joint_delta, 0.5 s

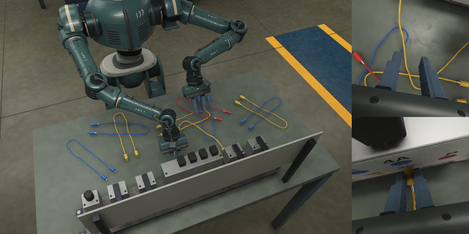R joints 76 -5 -100 49 57 -59 66, 631 42 54, 50 1 -87, 1 -100 0, 13. L joints 68 57 -81 126 45 -79 73, 458 211 139, 50 2 -86, 3 -100 -1, 28. Torso joints 483. Base. Camera 1151 -148 1056, -59 21 -78, 34 94 0

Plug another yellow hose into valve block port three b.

R501504499511498496507517 B500500500
